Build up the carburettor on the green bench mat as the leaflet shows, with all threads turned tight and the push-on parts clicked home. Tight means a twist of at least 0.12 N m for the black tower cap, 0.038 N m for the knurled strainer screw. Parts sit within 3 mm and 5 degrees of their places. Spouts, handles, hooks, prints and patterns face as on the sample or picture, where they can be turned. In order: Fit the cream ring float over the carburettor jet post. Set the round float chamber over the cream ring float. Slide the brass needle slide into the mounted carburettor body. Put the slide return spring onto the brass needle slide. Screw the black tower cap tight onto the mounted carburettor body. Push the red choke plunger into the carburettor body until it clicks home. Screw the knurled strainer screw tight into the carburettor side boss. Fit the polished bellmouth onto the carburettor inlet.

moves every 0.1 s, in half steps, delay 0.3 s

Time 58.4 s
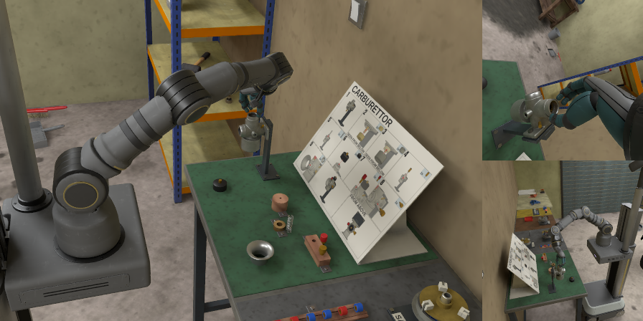C534 R519670560521595522435497576028t512519604i520560605m505560605e479616472

R521486412500512497500t500501500
R528502391501516499500t501505500i499498500m500497499
R532524384500518500500t500502501i500498501m500497500
R535544383499520499500t500502500i500499500m500498499
R535560389499520499500t500506499i500496500m500496499
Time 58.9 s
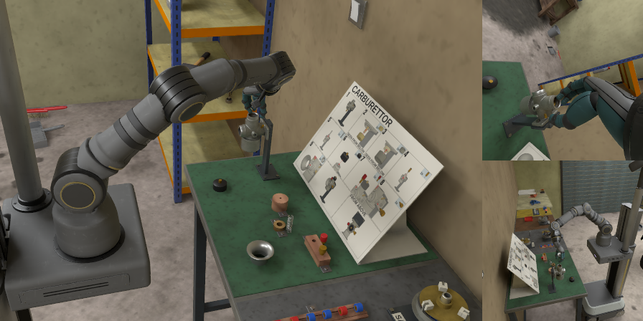C534 R521666550523595521438498579029t512519604i520561605m506561606e476612466

R535572395500522497500t500499500i500499500m499500500
R537582402500522497500m500501500
R540588407500522497500m500502501
R542592413499520499500
R544592414500520497500
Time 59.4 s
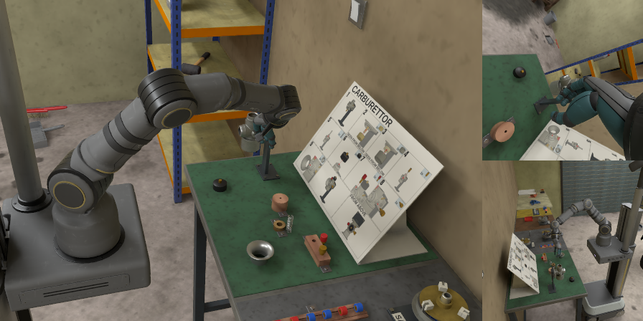C534 R529677526527595517451499587022t513523604i520558605m505557605e473607452

R544590417500520497500
R543584422500518497500
R539572432499516499500
R533558446499512499500
R523538461499510499500
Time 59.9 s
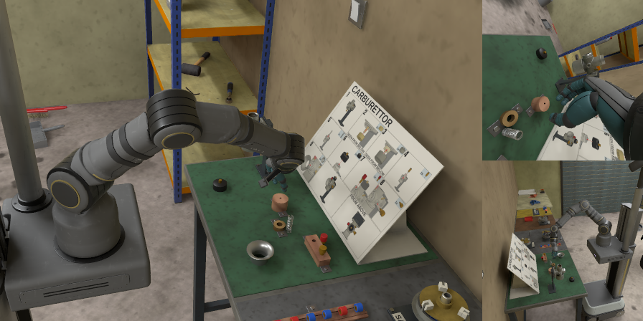C534 R538696508531594513464499593026t513520604i520558605m505559605e477612443

hold
R504506493
hold
hold
R500500500
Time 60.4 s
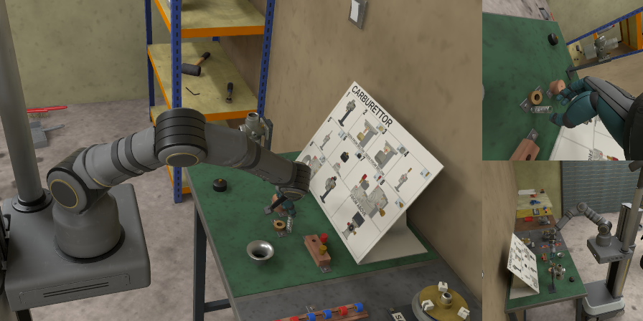C534 R543706499533594510471500596026t513520604i520558605m505559605e480618438

R501510501
R503520503
R506528503
R506528503t500503500i500497500m500497500
R504524501t500505500i500495500m500495500
R504518501t500505500i500495500m500495500
Rt500505500i500494500m500495500
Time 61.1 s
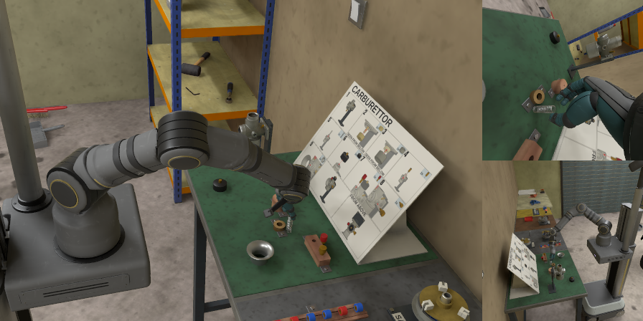C534 R544708499533594510471500596026t513520604i520558605m505559605e482620438

Rt500504500i500495500m500495500
Rt500504500i500496500m500495500
Rt500501499m500498499
Rt501505499i499497499m500498499
R500498500
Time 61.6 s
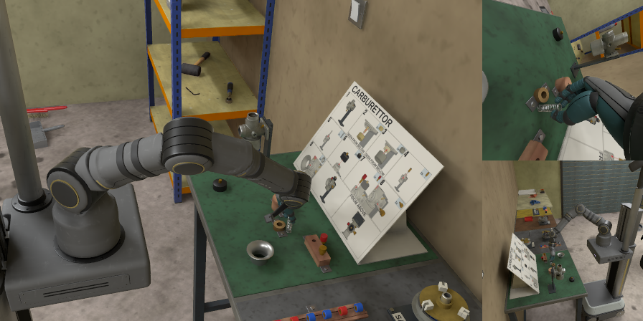C534 R544712499533594510471500596013t513526604i520551606m505552606e483623438

R500490500
R500480500t500505499i500497499m500498499
R500470500t500506498i500496499
R500464500m500497499
R501472499t501507498i499495499m500496499
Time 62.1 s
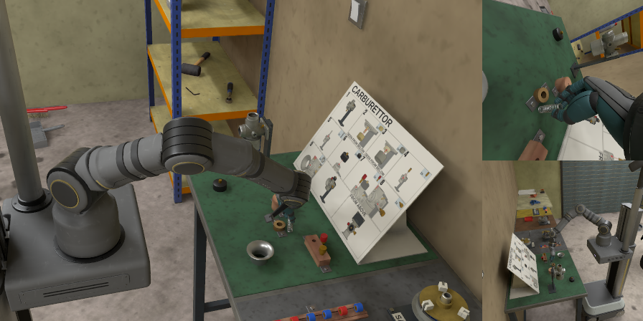C534 R544712499533594510471500596009t513528604i520550606m505550605e483622438

Ri499495498
hold
hold
hold
R497482506500498500500
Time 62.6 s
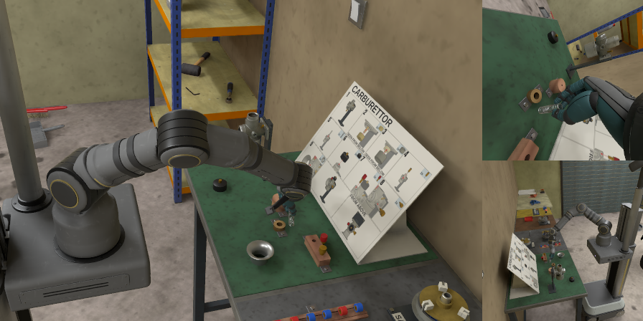C534 R544706499533594510471500596008t512529604i520549606m506549605e481619438

R492462514500494503500
R485434533500492503500
R477418550500490503500
R470404568499488501500
R464400580499486501500
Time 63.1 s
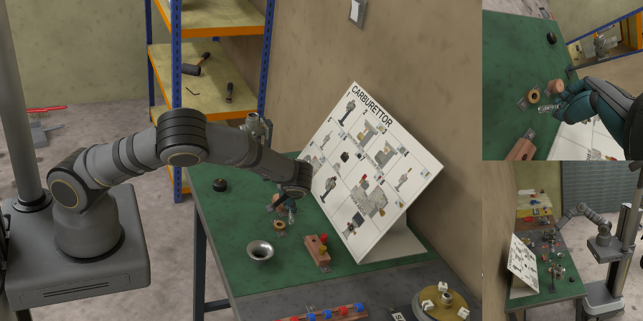C534 R544704500533594510470500596008t512528604i520549605m506549605e481618439

R465398585499486504500
R462400588499486504500t502508498i499496499
R462402591499488504500
R460404595500486503500
R461408598500486503500
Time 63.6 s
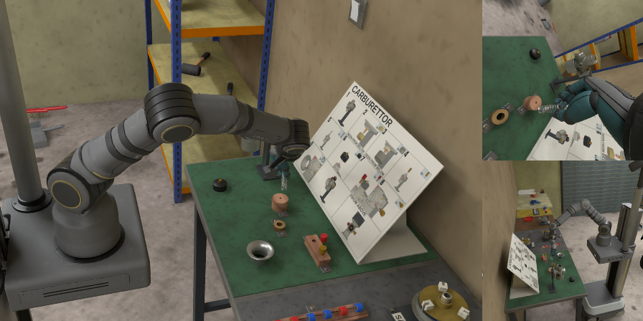C534 R538685514530595512462500593008t512528604i520549605m506549605e475610446

R459414602499484504500
R458422607499482504500
R458432610499478504500
R459452605500476506500
R462474597499476507500t502506498
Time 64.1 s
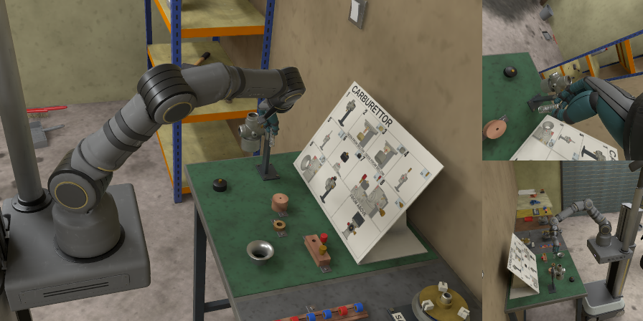C534 R529665534526595514453500588008t513529604i520549605m506549605e473607457

R467498580499478507500
R473514563499480504500
R484516537t501509497
Ri499495498m499496498
R499502501t501510497i499494498
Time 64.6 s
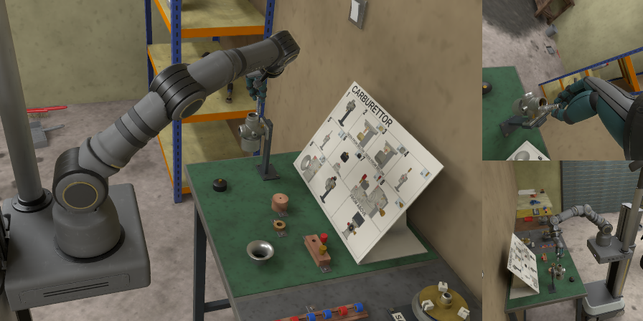C534 R521656556520597516439499580008t513528604i520549605m506548605e476614472

hold
hold
R503500497503500503500t501510497
R504502496
R504508496503500503500
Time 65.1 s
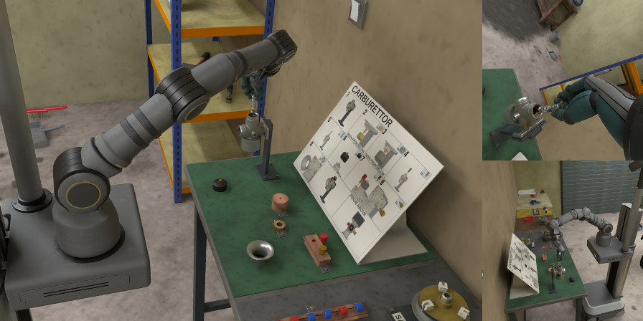C534 R518658560518597517435499576007t513529604i520549605m505548605e478617476

R501516496
R500526497
R500534497t501508498
R501540499t501506498i499495498m500498499
R501542499
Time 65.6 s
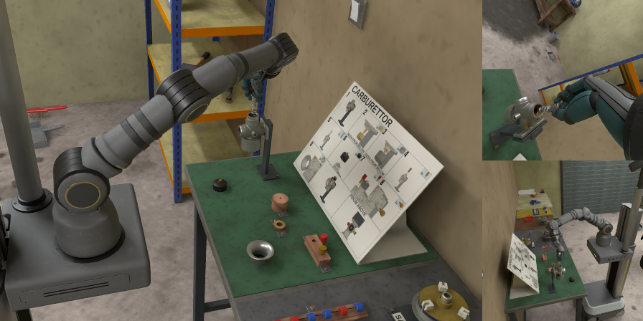C534 R519659560517597518435497576007t513529604i521549605m505548604e478618475

R501536499
R499528499
hold
R500506497
hold
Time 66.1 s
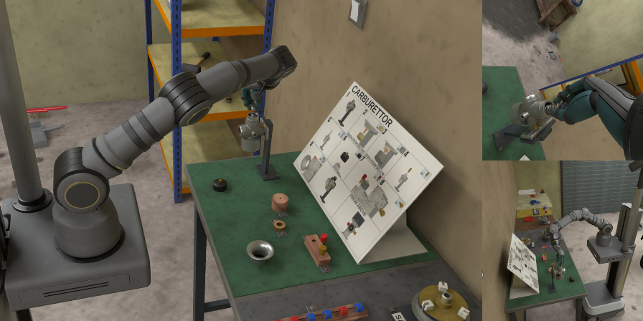C534 R519668560516597518435497576007t513529604i521549605m505548604e479619474

hold
hold
R500498500500498500500t501505499i499496499
Rt500502500i500499500m500499500
Rt500499500i500501500m500501500
Rt500499500i500502500m500502500
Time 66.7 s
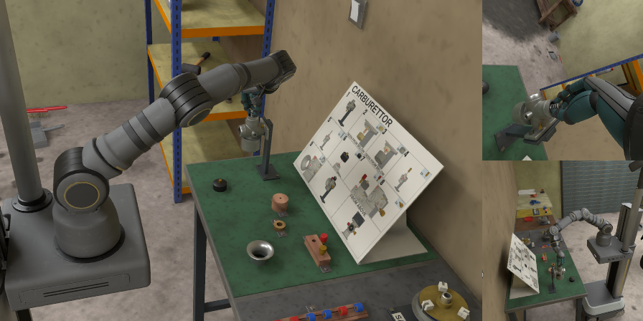C534 R519670560517597518435497576007t512529604i521549605m505548604e480619474

R500500497t500498500i500503500m500502500
Rt500498500i500503500m500503500
Rt500495500i500506500m500506500
Ri500507500m500506500
Ri499507500
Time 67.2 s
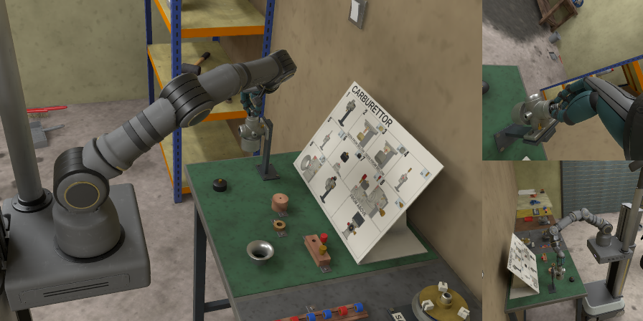C534 R519670560516597518435497576011t512527604i521551605m505550605e480619474

Ri499503500m501503501
Ri499500500
hold
Rt501500500
hold
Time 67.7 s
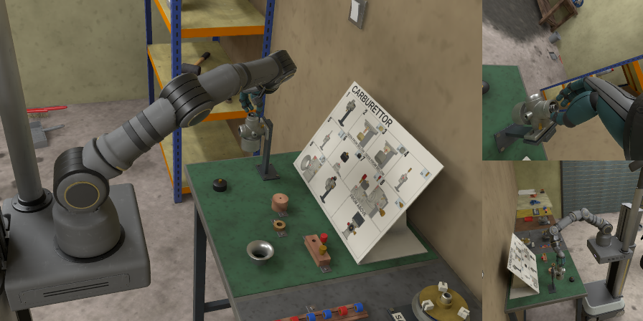C534 R519670560516597518435497576022t512522604i520558605m505556605e480619474

hold
R499486499499498501500t500496500i500504500m500504500
R494476494497496503500t500490500i500510500m500510500
R480472486493492504500t500486500i500514500m500514500
R464480474490490507500
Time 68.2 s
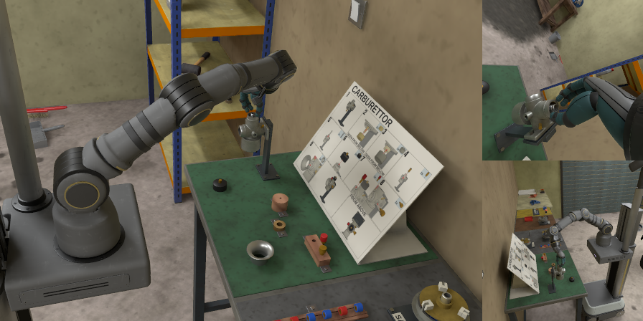C534 R519670560516597518435497576022t513522604i520557605m506557605e480619474

R450498463487488510500
R443520453487488510500
R441550449487488510500
R444574446489488509500
R453596451489488509500
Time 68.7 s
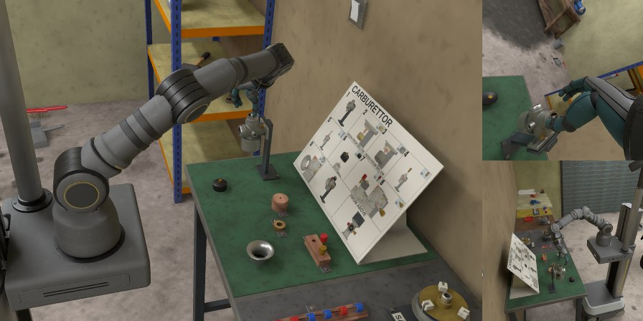C534 R513666556511598513430498572050t513508604i520571605m506571605e478617473

R460610455490488507500
R470620465490490507500
R477624472490492507500
R484622482492492506500
R489614489493494504500
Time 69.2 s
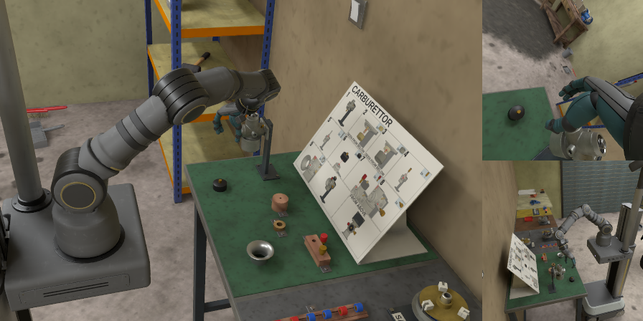C534 R502684546504600506424499565051t513508604i520571605m506571605e478614467

R491596494494494503500
R494574497
R497544500499498501500
hold
hold
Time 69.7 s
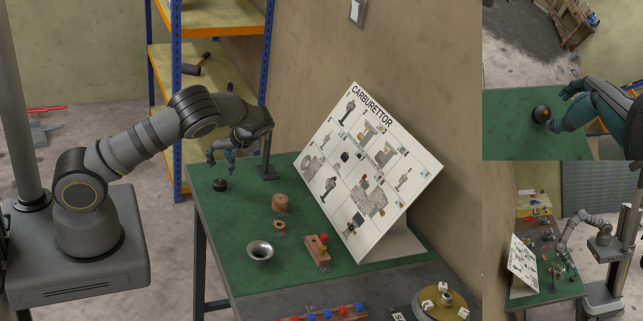C534 R498708543500600501421500561051t513508604i520571605m506571605e484623470

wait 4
R501498499
hold
hold
R501512499
R501526499
R501538499
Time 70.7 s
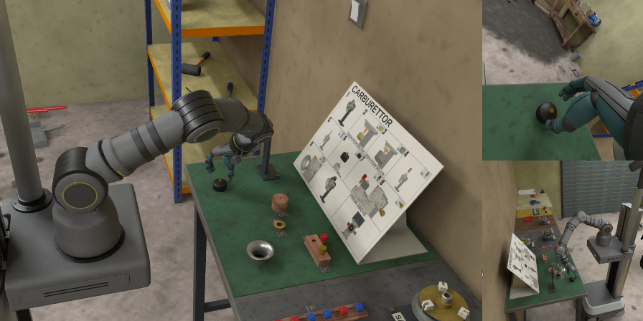C534 R498712543500600500421500561051t513508604i520571605m506571605e485626471

R501540499499498499500t500504500i500497500m500497500
R501532499t500506500i500494500m500495500
R501524499m500495500
Rt500505500i500495500m500495500
Rt500504500i500495500m500495500
